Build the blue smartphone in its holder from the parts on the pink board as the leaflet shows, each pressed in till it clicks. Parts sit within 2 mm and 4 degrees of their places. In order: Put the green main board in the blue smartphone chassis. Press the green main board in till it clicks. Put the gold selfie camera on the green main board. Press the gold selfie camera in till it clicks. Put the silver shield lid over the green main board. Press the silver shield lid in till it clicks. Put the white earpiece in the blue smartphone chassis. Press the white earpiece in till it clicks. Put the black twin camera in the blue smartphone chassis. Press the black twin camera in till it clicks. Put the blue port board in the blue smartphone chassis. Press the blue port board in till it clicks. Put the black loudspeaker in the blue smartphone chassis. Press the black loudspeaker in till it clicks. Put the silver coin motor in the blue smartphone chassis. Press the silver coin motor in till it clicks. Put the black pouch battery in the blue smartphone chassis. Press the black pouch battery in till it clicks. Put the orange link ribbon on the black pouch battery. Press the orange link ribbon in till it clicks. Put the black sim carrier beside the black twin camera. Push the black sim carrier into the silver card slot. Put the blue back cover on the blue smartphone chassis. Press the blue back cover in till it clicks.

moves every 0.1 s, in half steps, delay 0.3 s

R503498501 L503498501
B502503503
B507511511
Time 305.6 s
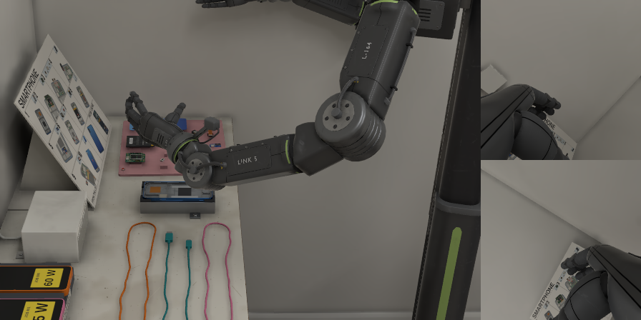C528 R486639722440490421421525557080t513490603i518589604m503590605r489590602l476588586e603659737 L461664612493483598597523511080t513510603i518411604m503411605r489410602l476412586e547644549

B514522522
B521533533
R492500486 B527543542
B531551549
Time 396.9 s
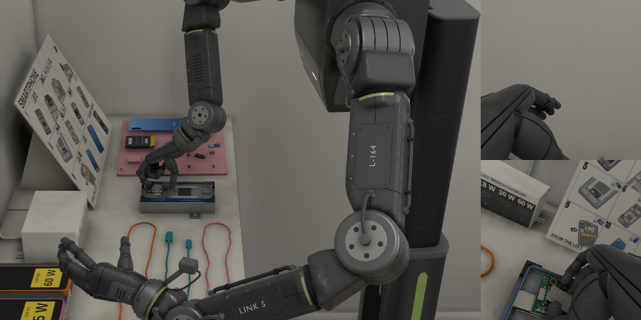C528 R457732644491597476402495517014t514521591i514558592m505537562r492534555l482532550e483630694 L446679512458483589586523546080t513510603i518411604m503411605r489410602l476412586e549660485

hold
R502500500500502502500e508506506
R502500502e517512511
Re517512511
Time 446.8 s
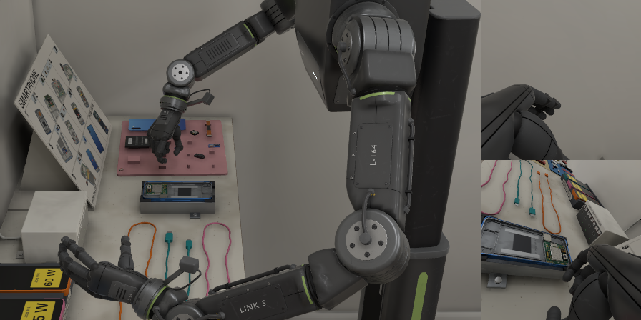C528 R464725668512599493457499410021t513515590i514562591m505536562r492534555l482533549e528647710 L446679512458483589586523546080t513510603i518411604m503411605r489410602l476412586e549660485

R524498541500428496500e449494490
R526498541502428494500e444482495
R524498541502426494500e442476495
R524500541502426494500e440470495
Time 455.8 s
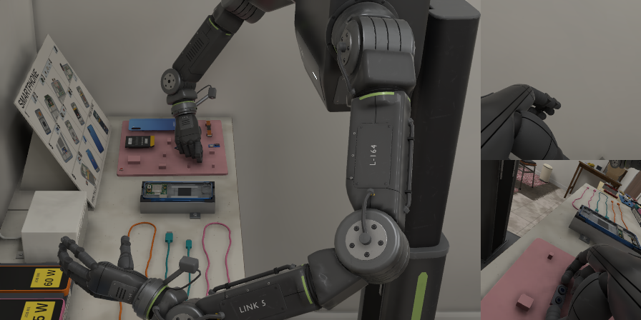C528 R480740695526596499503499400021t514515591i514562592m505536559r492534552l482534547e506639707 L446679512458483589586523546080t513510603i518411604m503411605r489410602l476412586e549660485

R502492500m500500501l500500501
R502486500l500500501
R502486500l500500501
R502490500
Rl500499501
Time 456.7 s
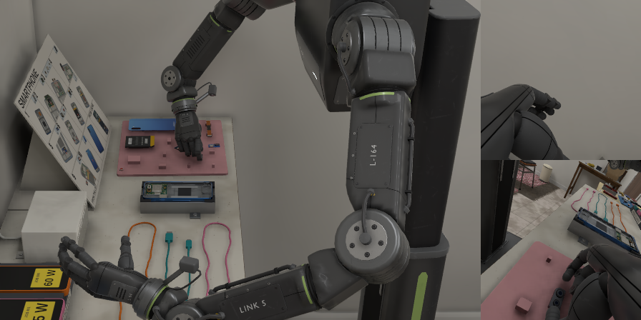C528 R480738695526597499503499400021t514515591i514563591m505536562r492534555l482533550e507637708 L445679512458483589586523546080t513510603i518411604m503411605r489410602l476412586e549660485

R486456501498500504500
R476464499
R478486499
R486508499498498502500
R496516500
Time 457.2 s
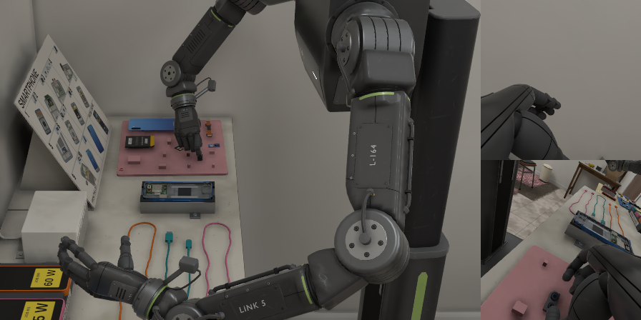C528 R478732695525597499503498400021t514515591i514563591m505536562r492534555l482533550e508633711 L446679512458483589586523546080t513510603i518411604m503411605r489410602l476412586e549660485

hold
hold
hold
R502498498
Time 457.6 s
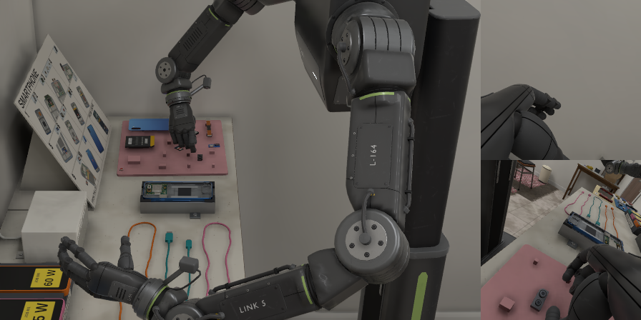C528 R476734695524597498503497400021t514515591i514563591m505536562r492534555l482533550e506635709 L445679512458483589586522546080t513510603i518411604m503411605r489410602l476412586e549660485

hold
hold
R512504499500502500500
R520512499
R524522499498502500500
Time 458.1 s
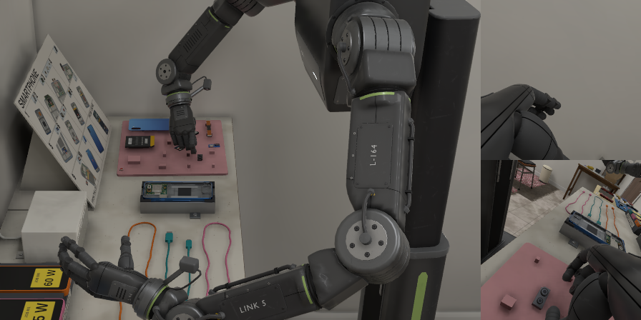C528 R476734695524597498503497400021t514515591i514563591m505536562r492534555l482533550e506635709 L445679512458483589586523546080t513510603i518411604m503411605r489410602l476412586e549660485

R520528499
R512528499
R506524500
R504516500
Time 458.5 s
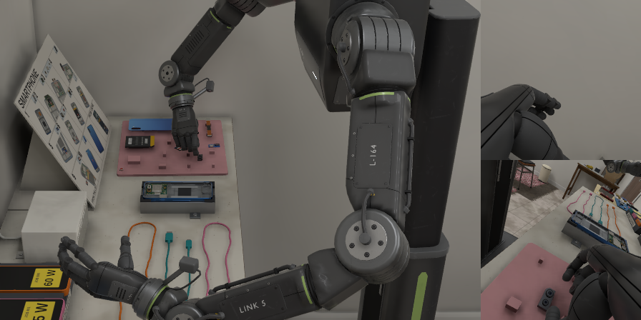C528 R479737695524597497502497400021t514515591i514563591m505536562r492534555l482533550e507637709 L446679512458483589586523546080t513510603i518411604m503411605r489410602l476412586e549660485

hold
hold
hold
hold
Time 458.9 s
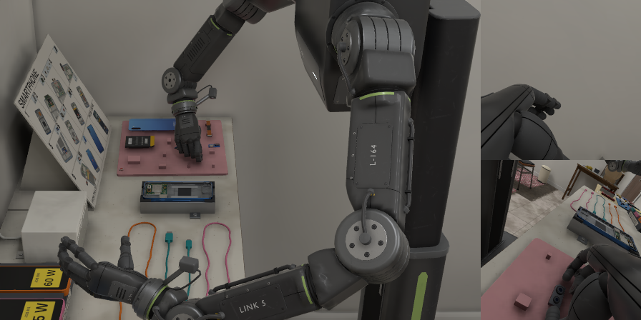C528 R479740695524597497502496400021t514516591i514563591m505536562r492534555l482533550e507640707 L445679512458483589586523546080t513510603i518411604m503411605r489410602l476412586e549660485

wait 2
Rt500501500
R502502500
hold
Rt500505500i500495500
hold
Ri500495500
Ri500495500
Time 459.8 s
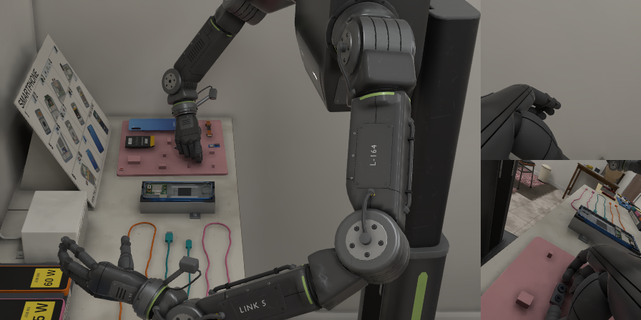C528 R479740695524597498502497400020t514517590i514562591m505536562r492534555l482533550e507640707 L446679512458483589586523546080t513510603i518411604m503411605r489410602l476412586e549660485

Rt500503500i500495500
R504500496i501495500
Rt500501500i500499499
Rt500502500i500498499m500500498r500500499l501500499
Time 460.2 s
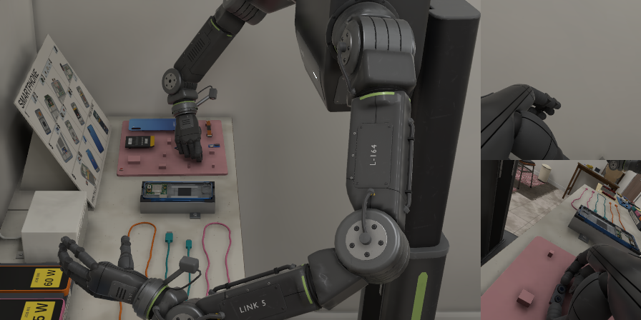C528 R479740695524597498502497400014t514519590i514556592m505536562r492534555l482533550e507640707 L446679512458483589586523546080t513510603i518411604m503411605r489410602l476412586e549660485

Rm500500497r500500498l501500498
R502500500
Rt500501499m500500498r500500498l500500498
hold
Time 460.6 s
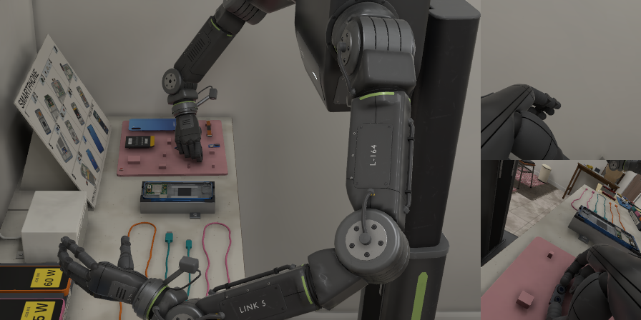C528 R479740695524597497502497400013t514520591i514555592m505536560r492534553l482533548e507640707 L446679512458483589586523546080t513510603i518411604m503411605r489410602l476412586e549660485

hold
R502490498
R502480498m500500499r499501499l500501499
R502464500
R502456500
R502464498500500504500
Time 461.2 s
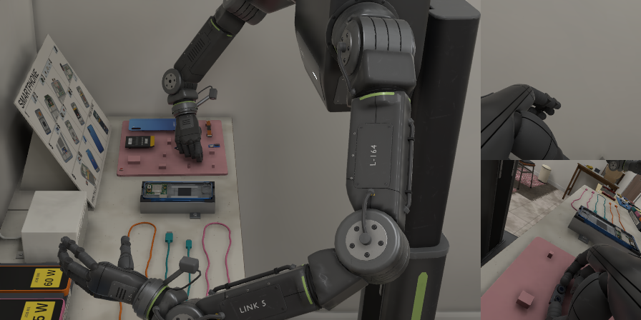C528 R479740695524597497502497400013t514520590i514555592m505536559r492534552l482533547e507639708 L445679512458483589586523546080t513510603i518411604m503411605r489410602l476412586e549660485

R502482496502500506500
R502508498
R502526500
R502534500500500502500
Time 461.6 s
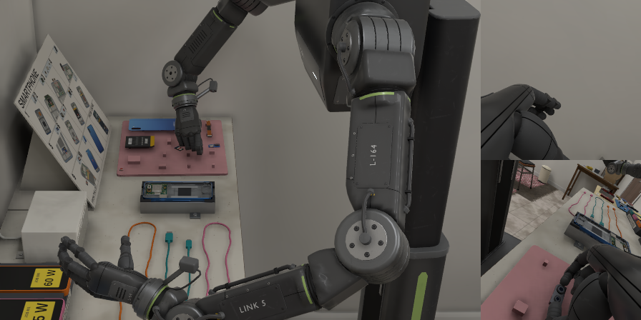C528 R479734695523597498502497400013t514520590i514555592m505536558r491535551l482534546e509634711 L446679512458483589586523546080t513510603i518411604m503411605r489410602l476412586e549660485

R500530498
R500518498
hold
R502502500
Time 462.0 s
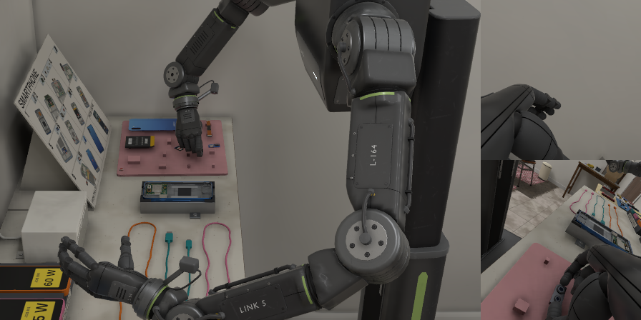C528 R479738694521598498503498400013t514520590i514555592m505536558r491535551l482534546e509637709 L445679512458483589586522546080t513510603i518411604m503411605r489410602l476412586e549660485

hold
hold
hold
R502500500500498500500
R502502502
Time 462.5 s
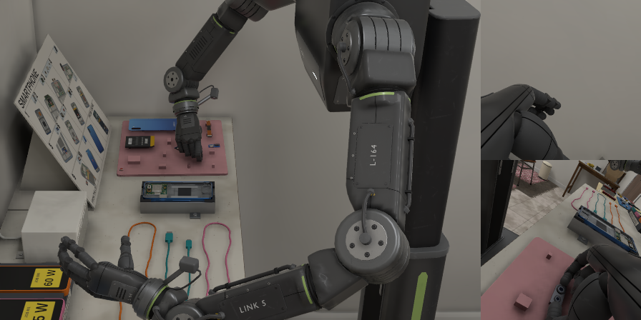C528 R479740694521598498503498400013t514520590i514555592m505536558r491535551l482534546e508638709 L446679512458483589586523546080t513510603i518411604m503411605r489410602l476412586e549660485

Ri500499500
Rt500499500i500501500
Rt500498500i500502500
Rt500497500i500502500
Rt500497500i500503500
Rt499497500i499506500m500500502r500500502l500500501
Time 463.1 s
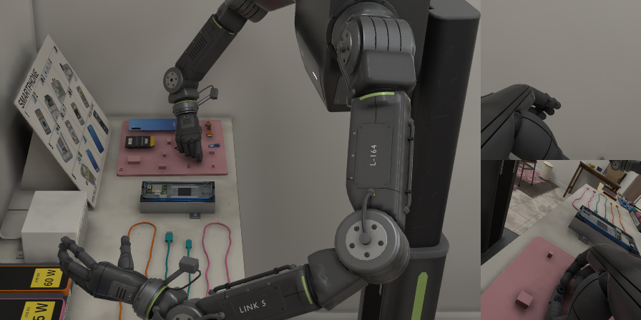C528 R479740695521598499503498400014t514519590i514556592m505536558r491535551l482534546e508639708 L446679512458483589586523546080t513510603i518411604m503411605r489410602l476412586e549660485

Rt499499500m500500503
Rm500500503l500500501
Rm500500503r500500502l500500501
R502496500l500500501
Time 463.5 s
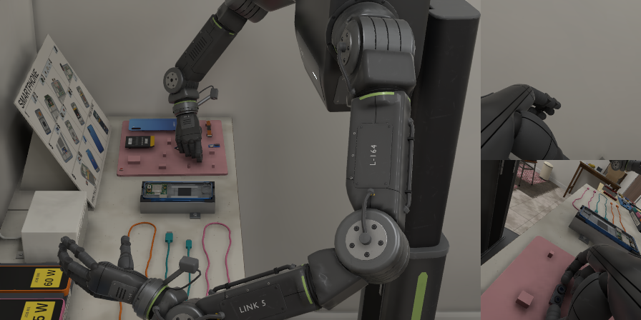C528 R479740695521598499503498400021t513516590i514562592m505536560r491535553l482534547e508639708 L446679512458483589586523546080t513510603i518411604m503411605r489410602l476412586e549660485

R502490500l500500501
R502484500r500499501
Rl501500501
hold
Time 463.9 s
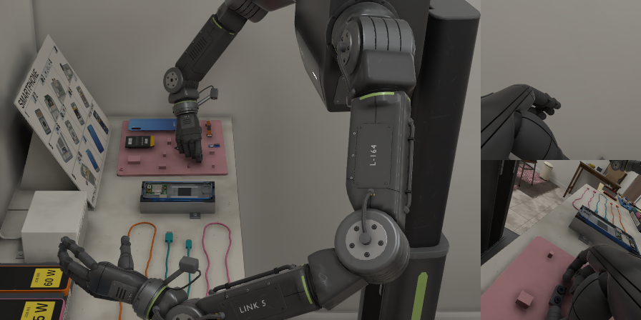C528 R479739695521598499504498400021t513516590i513563592m505536562r491535554l481534548e508638708 L445679512458483589586523546080t513510603i518411604m503411605r489410602l476412586e549660485

R502496498
hold
Rl500499501
hold
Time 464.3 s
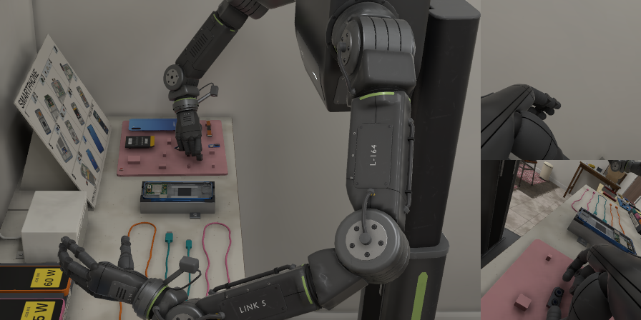C528 R479738695521598499503498400021t513516590i513563592m505536562r491534555l482533550e509637709 L445679512458483589586523546080t513510603i518411604m503411605r489410602l476412586e549660485

R502490500
R500474500
R492462500502500498500
R482460501500500496500
R478474499500500494500
R484498501
R492512500
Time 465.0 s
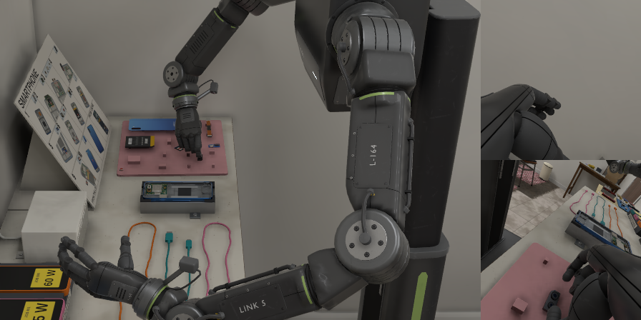C528 R478733695522598499503498400021t513516590i513563592m505536562r491534555l482533550e509634711 L446679512458483589586523546080t513510603i518411604m503411605r489410602l476412586e549660485

hold
hold
hold
hold
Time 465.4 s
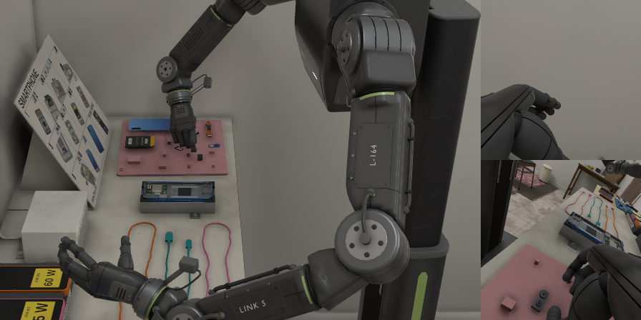C528 R476733695524597499503498400021t513516590i513563592m505536562r491534555l482533550e507636709 L445679512458483589586522546080t513510603i518411604m503411605r489410602l476412586e549660485

hold
R510506500
R520512499498502500500
R524522499e498510494
R520530499
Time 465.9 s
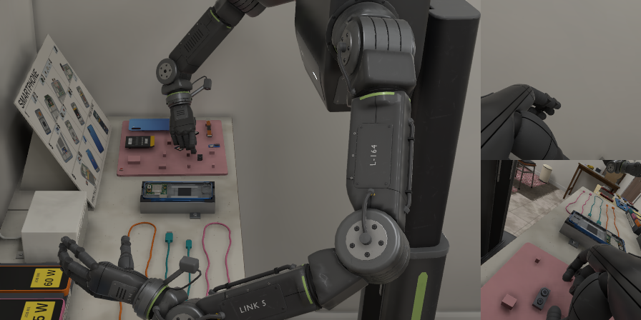C528 R476734695524597499503498400021t513516590i513563592m505536562r491534555l482533550e508636709 L446679512458483589586523546080t513510603i518411604m503411605r489410602l476412586e549660485

R512530499
R506524500
R504514500
R502506500
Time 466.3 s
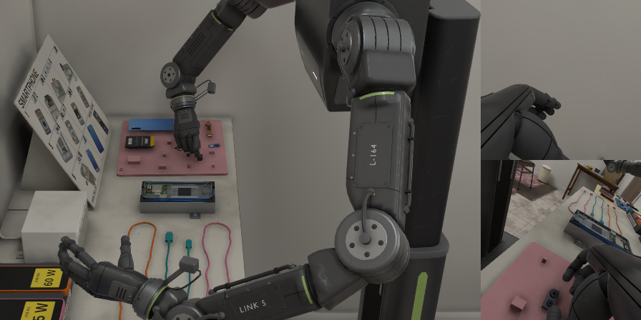C528 R479738695524597497502497400021t513516590i513563592m505536562r491534555l482533550e507638708 L446679512458483589586523546080t513510603i518411604m503411605r489410602l476412586e549659485

hold
hold
hold
hold
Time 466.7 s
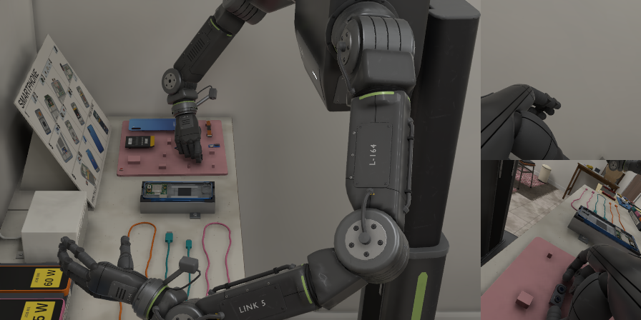C528 R479740695524597498502497400021t513516590i513563592m505536562r491534555l482533550e507640707 L446679512458483589586523546080t513510603i518411604m503411605r489410602l476412586e549659485

R502500500t501500501
R502502500
hold
Rt501504500i501495499
hold
R502502498498500500500t500504500i500495500
Ri500495500
R504500498t500503500i500495500
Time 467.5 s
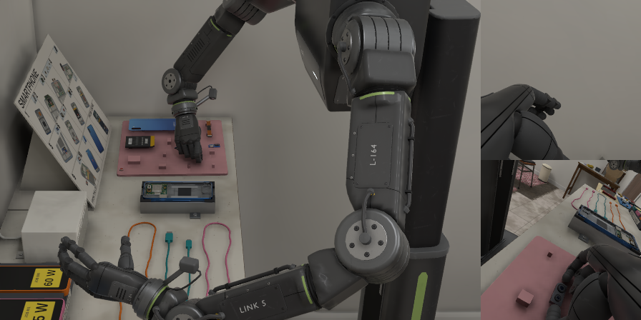C528 R479740695524597498502497400017t514518590i514559591m505536562r491534555l482533550e507640707 L446679512458483589586523546080t513510603i518411604m503411605r489410602l476412586e548659485

Rt500503500i501495500
Rt499500500i500499500
R502500498t500502500i500498499m500500498r500500499l501500499
Rm500500497r500500498l501500498
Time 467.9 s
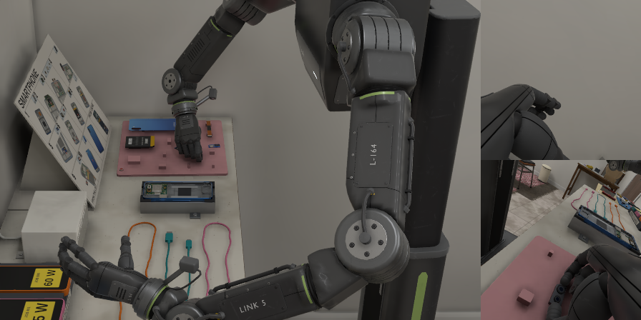C528 R479740695524597497503497400014t514519590i514555592m505536562r491534555l482533550e507640707 L445679512458483589586523546080t513510603i518411604m503411605r489410602l476412586e548659485

Rt500503500i500497499r500500497
Rm500500498l500500498
R502502498
hold
Rt500502499m500500498r500501499l500501499
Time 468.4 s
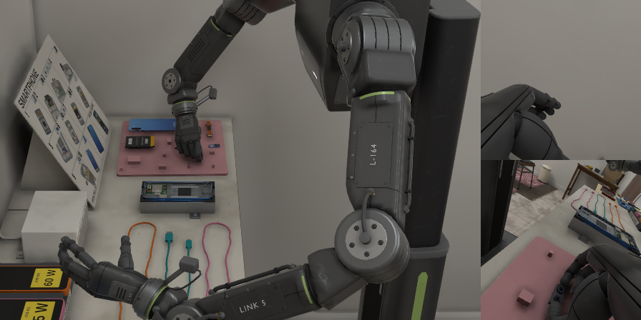C528 R479740695524597497502497400013t514520591i514556592m505536559r492534552l482533547e507640707 L446679512458483589586523546080t513510603i518411604m503411605r489410602l476412586e548659485

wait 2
R502492498
R504482498
R502464500
R502452500500500502500
R502460498502498506500
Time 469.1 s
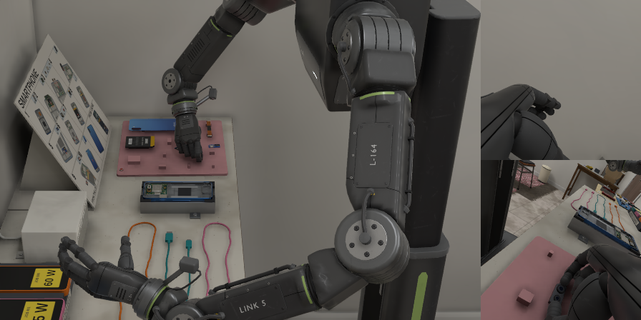C528 R479739695524597497503496400012t515521591i514556592m505536557r492534552l482534546e507639707 L445679512458483589586523546080t513510603i518411604m503411605r489410602l476412586e548659485

R502480496504496510500
R502510496
R500530498
R502536498
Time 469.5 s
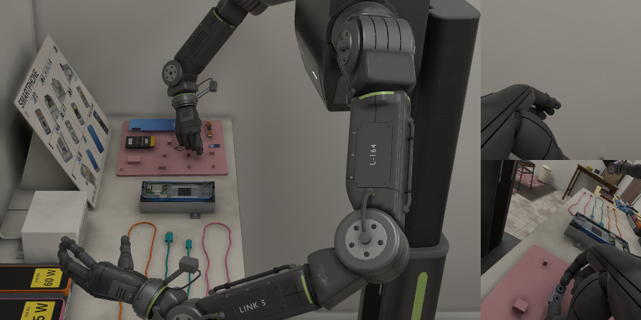C528 R479733695521598499504498400012t515521591i514556592m505536557r492534552l482534546e510633711 L446679512458483589586523546080t513510603i518411604m503411605r489410602l476412586e549659485

R502532500
R502520500
hold
hold
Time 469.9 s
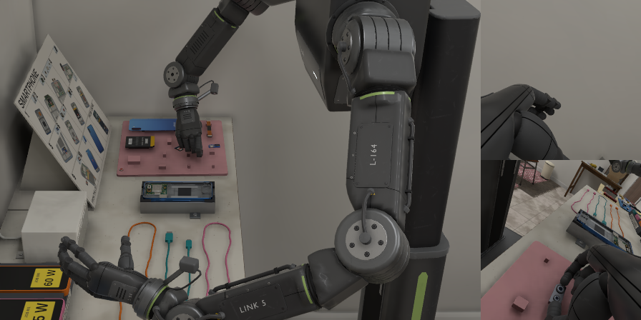C528 R479738694520598499504499400012t515521591i514556592m505536557r492534552l482534546e509637709 L445679512458483589586522546080t513510603i518411604m503411605r489410602l476412586e548659485

hold
R502500500500500502500
R500500502t499501499
Rt500501500i500499500
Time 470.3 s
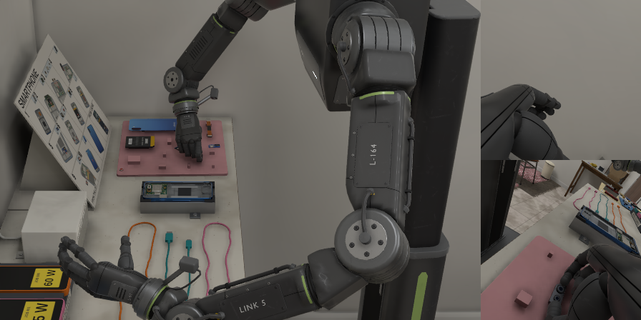C528 R479740694520598500504499400012t515521591i514556592m505536557r492534552l482534546e508638709 L446679512458483589586523546080t513510603i518411604m503411605r489410602l476412586e549659485

Rt500499500i500501500
Rt500498500i500502500
R502500500t500497500i500503500
Rt500497500i500503500
